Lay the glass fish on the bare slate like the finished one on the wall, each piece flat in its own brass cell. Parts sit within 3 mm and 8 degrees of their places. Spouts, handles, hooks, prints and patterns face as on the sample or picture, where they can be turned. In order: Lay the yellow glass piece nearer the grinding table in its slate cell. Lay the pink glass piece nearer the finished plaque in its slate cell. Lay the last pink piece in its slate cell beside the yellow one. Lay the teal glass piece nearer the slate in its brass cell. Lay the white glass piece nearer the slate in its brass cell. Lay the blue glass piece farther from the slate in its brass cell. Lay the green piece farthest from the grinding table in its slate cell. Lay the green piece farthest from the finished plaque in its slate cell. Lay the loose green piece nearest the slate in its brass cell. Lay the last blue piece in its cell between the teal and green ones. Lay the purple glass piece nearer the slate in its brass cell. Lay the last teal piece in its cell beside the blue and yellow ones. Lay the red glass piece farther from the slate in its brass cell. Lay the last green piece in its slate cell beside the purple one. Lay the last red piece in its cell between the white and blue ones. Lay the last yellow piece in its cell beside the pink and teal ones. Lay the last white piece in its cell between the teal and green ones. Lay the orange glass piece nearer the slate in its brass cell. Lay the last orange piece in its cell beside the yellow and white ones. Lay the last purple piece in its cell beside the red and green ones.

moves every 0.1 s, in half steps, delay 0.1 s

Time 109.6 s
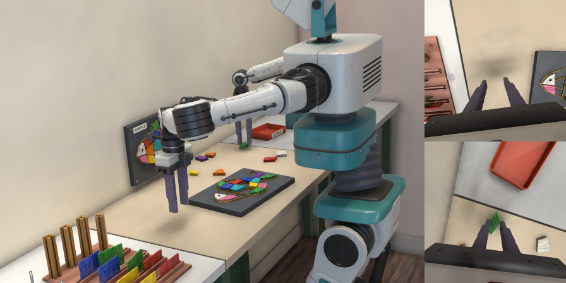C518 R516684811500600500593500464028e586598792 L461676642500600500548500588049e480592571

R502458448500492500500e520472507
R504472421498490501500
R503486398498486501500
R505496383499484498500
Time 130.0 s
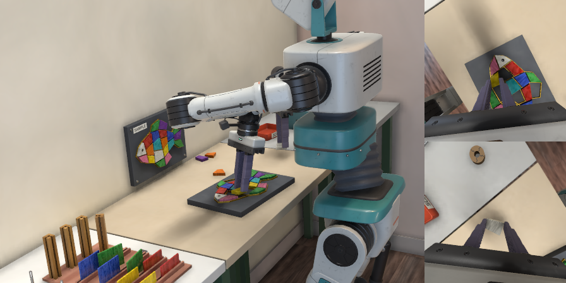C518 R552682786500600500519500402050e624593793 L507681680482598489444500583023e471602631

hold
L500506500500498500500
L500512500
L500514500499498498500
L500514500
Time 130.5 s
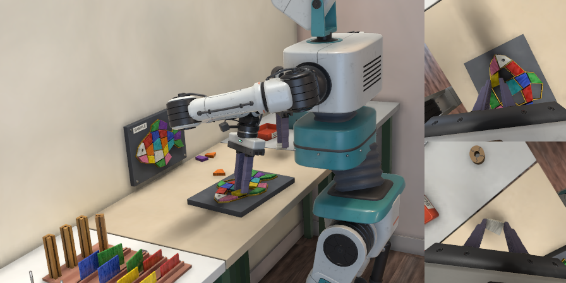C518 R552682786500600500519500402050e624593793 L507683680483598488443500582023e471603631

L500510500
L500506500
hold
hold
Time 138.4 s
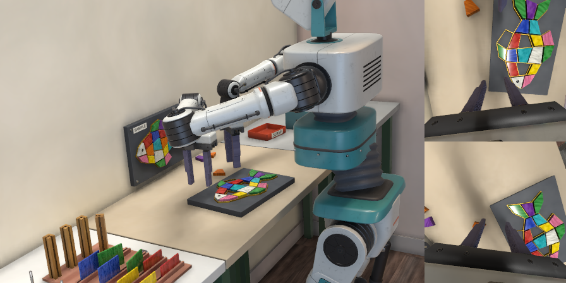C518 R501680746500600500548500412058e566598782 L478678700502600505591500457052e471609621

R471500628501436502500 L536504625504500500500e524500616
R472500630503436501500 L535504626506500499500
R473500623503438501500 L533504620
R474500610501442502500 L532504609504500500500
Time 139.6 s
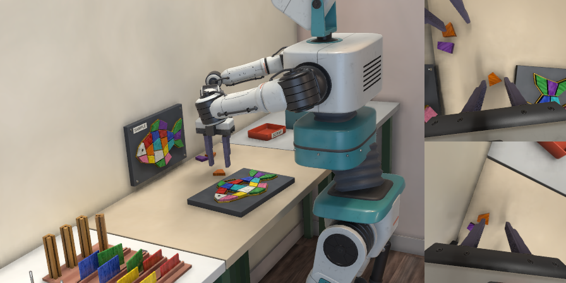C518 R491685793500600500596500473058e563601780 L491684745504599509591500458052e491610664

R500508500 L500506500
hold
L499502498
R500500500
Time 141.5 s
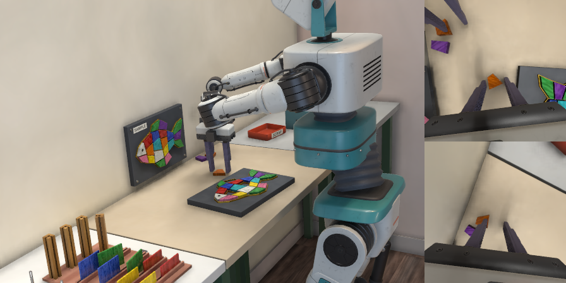C518 R491689793500600500596500474047e563603780 L491689745504599510590500457052e492612664

hold
hold
L500500500500500500484
hold
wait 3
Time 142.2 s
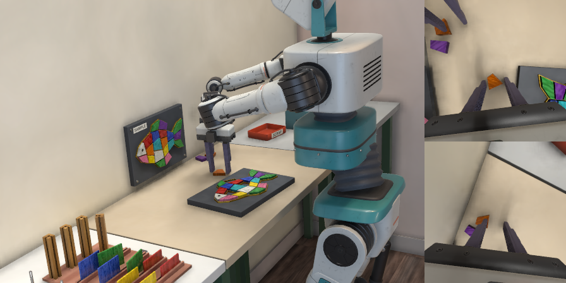C518 R491689793499600500596501474047e563603780 L491689745504599510590500457044e492612664

hold
R503502498 L500494500
R510502494 L500480500500502500494
R519502489 L501464495500508500500
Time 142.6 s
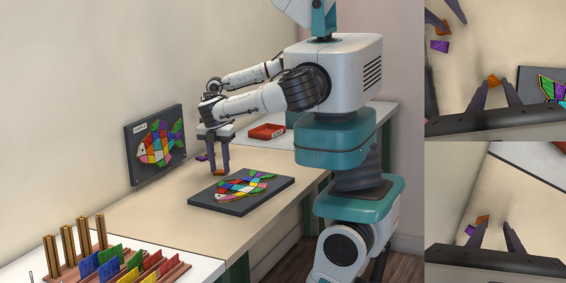C518 R491689792499600500596501474047e564603780 L491687745504599510590500457041e491612664

R529502483 L502456487500520500500
R531502482 L502460480499538498500
R526502485 L504472467499558498500
R516502491 L505486458500574500500
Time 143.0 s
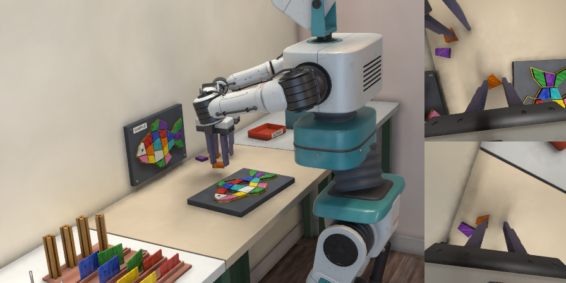C518 R497689789499600500596501474047e570602784 L492679740507599508575500433041e487608660

R508502493 L507496452500584500500
R502498496 L507500449499590498500
R502492499 L506500448499592498500
R498482501 L506500448500592500500
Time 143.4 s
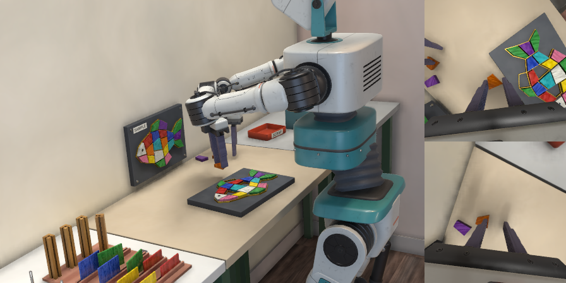C518 R498689788500600500596500474047e571602785 L493678731510599503526500404041e482607653

R497476502 L507500449500592500500
R494478501 L507500449498592501500
R492486502 L506500450498590501500
R489492502 L506500448499590498500
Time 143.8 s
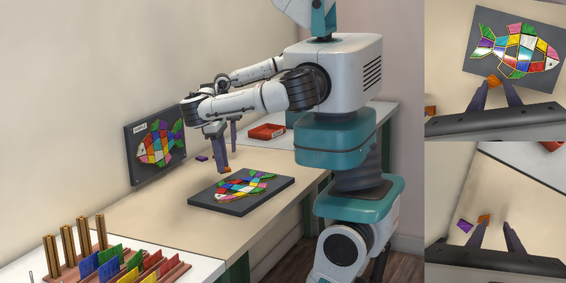C518 R497684789500600500596500474047e571600785 L494678718509600495451500413041e478606647

R488496503 L506500448499592498500
R487500501 L507500449500592500500
R487502501 L507500449500592500500
R488500503 L507500449497592499500
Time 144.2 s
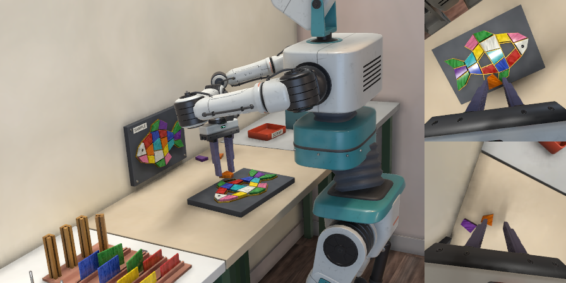C518 R494684789500600500596500474047e568600783 L496678707504600491407500464041e475604641

R486500504 L505500449497590499500
R486500504 L505500449500590500500
R488500503 L507500449500592500500
R487500501 L508500451499588498500
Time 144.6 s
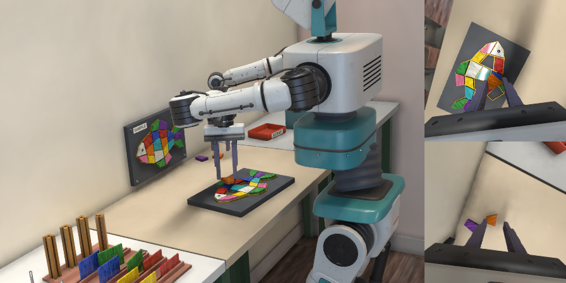C518 R492684790500600499596500474047e565600781 L497679697497599490403499523041e472602633

R489500504 L506500455497580499500
R490500503502498499500 L504500463499566498500
R492502502 L504502472500550500500
R494504501 L502504480500536500500
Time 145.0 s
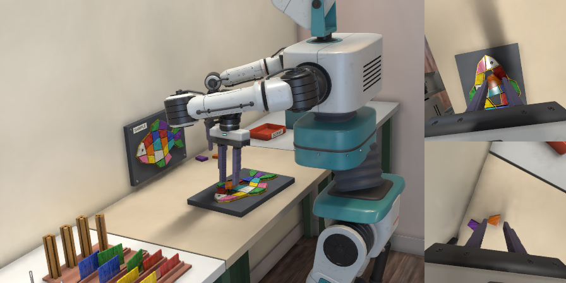C518 R489684790500600500597500475047e562601779 L498679688492599493430500571041e470600626

R496506500 L502504487498522501500
R498506501 L501506495497510499500
R500506500 L502506499499504498500
R500506500 L500506500500502500500
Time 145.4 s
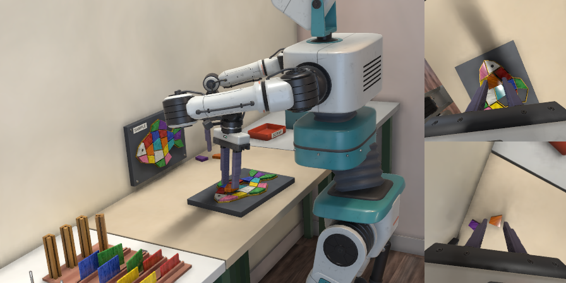C518 R489685790500600500597500474047e561601779 L499680686491599493441500581041e470600625

hold
R500502500 L500502500
hold
hold
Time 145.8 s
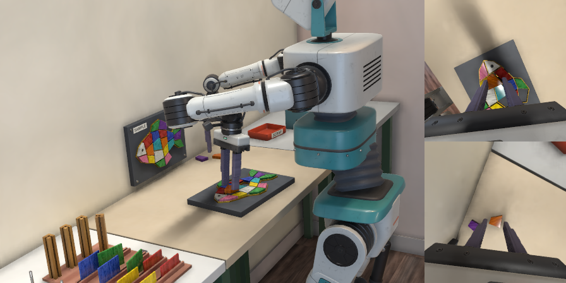C518 R489686790500600500597500474047e561602779 L499681686491599493442500581041e470600625

hold
R500506500 L500506500502500499500
R499512498498502501500 L500510500
R499514498 L500512500
R500514500 L500510500
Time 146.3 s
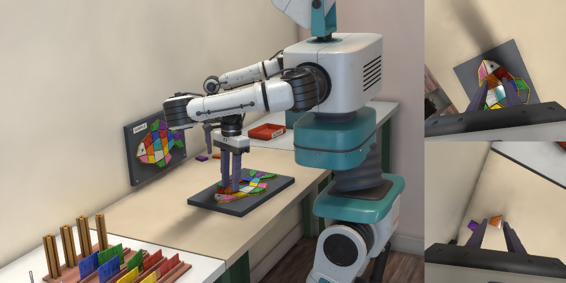C518 R488688790500600499596500474047e561603778 L498682686491599494442500581041e470601624

R500512500 L502508499
hold
L500502500
R500500500
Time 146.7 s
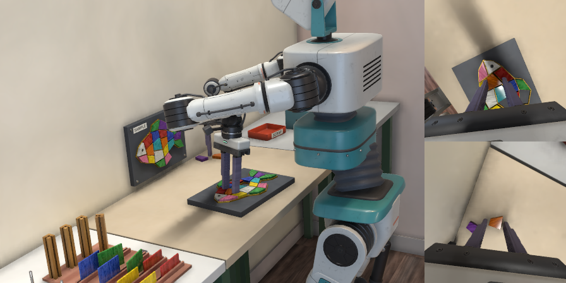C518 R488689790500600499596500474047e561604778 L499684686491599494442500581041e470602624

hold
hold
R500500500500500500484 L500500500500500500510
L500500500500500500508
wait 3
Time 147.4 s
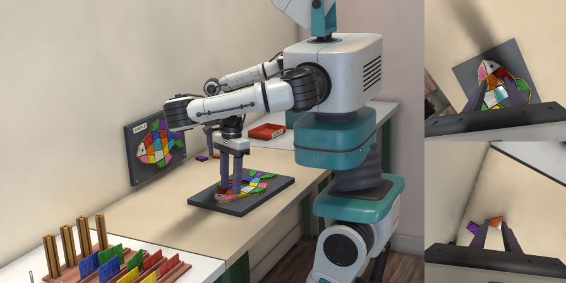C518 R489689790500600499596500474036e561604778 L499684686491599494442500581050e470602624

hold
R500492500500500500494 L500496500
R499478498 L500492500
R503464489500508500500 L494486494
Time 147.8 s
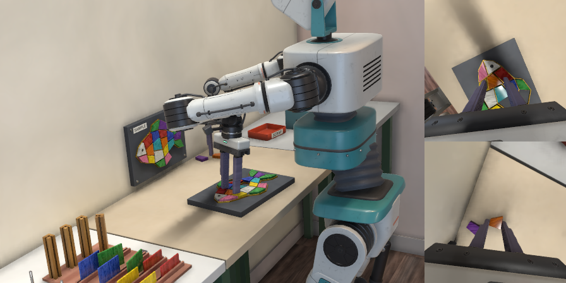C518 R488686790500600500596500473036e561603778 L498682686491599494442500581049e470601624

R509456472500518500500 L489484486
R513460448500530500500e518470519 L478484474501500497500
R519472422499544498500 L467486459502500496500
R525486400499558498500 L456490449
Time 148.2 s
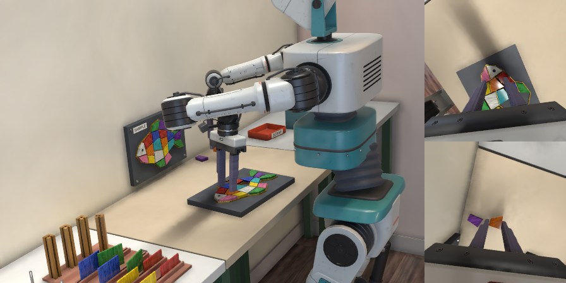C518 R492679776500600500586500448036e565597782 L493679679493600496442500581049e469599616

R527494384499568498500 L452494442502500496500
R530500378497572499500 L448496440
R531500375497574499500 L447494438501500497500
R531502375499574498500 L447494438502500496500
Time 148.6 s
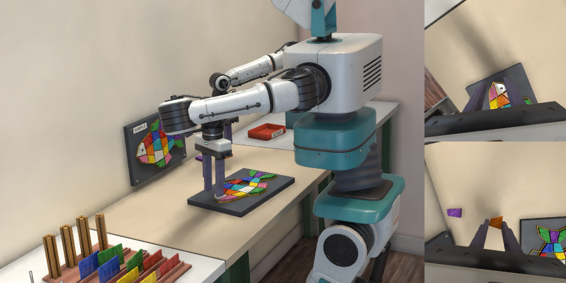C518 R498679750500600500547500412036e566596783 L481678666496600497442500581049e470597597

R529502376499574498500 L447494438502500496500e521484421
R529500376497574499500 L447496438501500497500e522486431
R530500378497574499500 L446496439501500497500e525490439
R529500383499572498500 L450496443501500497500e525492444
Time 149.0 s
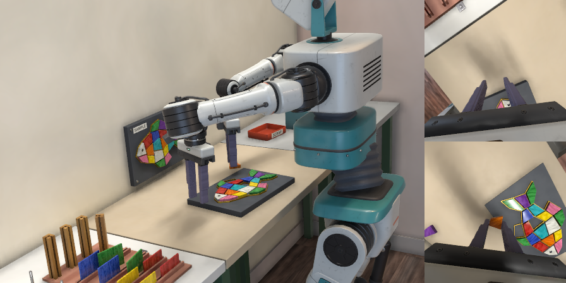C518 R505679723500600500494500400036e558598777 L470677652498600499442500581049e475594581

R527500391500566500500 L454496446501500497500e524494451
R523500410500554500500 L462496455501500497500e521496460
R517502430497542499500 L471496466e514492473
R512504453497530499500 L480498477500500500500
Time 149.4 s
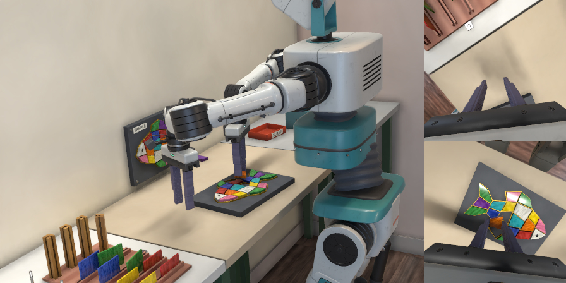C518 R509679705500600500459500409036e550601769 L462676643500600500442500581049e480593573

R506506471500518500500 L487498487
R504508484500510500500 L493500492
R500508493 L496500498
R500506500 L499500498
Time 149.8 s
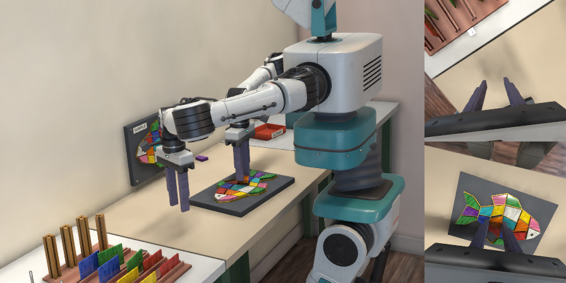C518 R510681702500600500453500412036e548603766 L461676642500600500442500581049e480592571

R500504500
R500502500
hold
hold
hold
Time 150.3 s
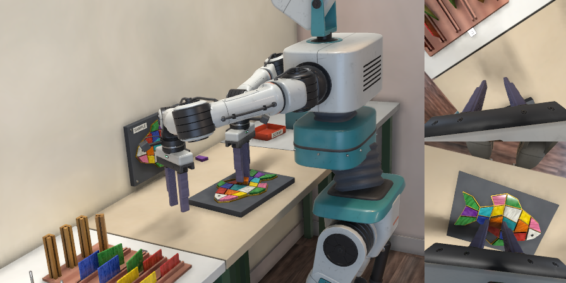C518 R510681702500600500453500412036e548603766 L461676642500600500442500581049e481592571

R500504500500502500500
R500510500500504500500
R500512500
R500512500500502500500
R500508500
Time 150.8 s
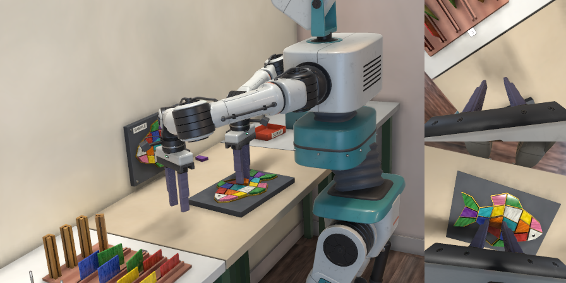C518 R510683702500600500451500413036e548604766 L461676642500600500442500581049e481592571

R500504500
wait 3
R500500500500500500510
R500500500500500500508
hold
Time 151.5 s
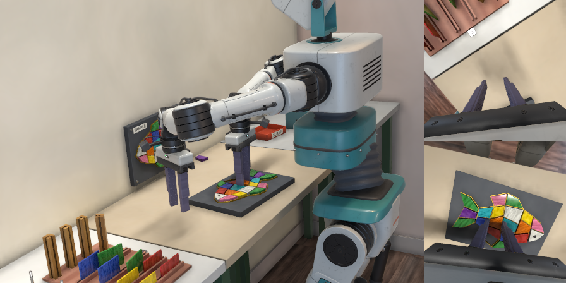C518 R510684702500600500451500413036e549605766 L461676642500600500442500581049e481592571

hold
hold
hold
R500498500
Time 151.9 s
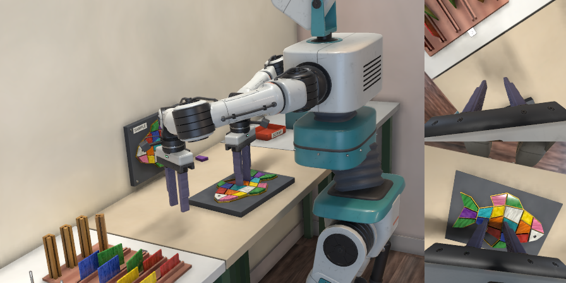C518 R510684702500600500451500413044e549605766 L461676642500600500442500581049e481592571

R498492501
R496486509500492500500
R492482521500478500500
R486484539501460497500
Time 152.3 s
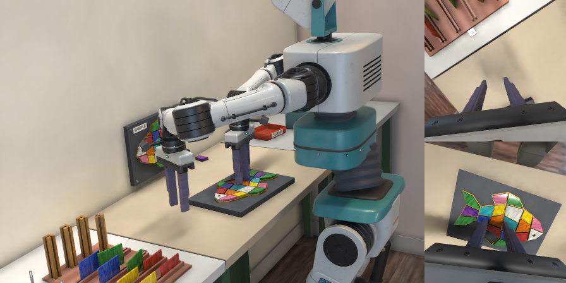C518 R508681705500600500461500408044e549603767 L461676642500600500442500581049e481592571

R475490556501442497500
R468494572499426498500
R465498583501414497500
R464500589501408497500
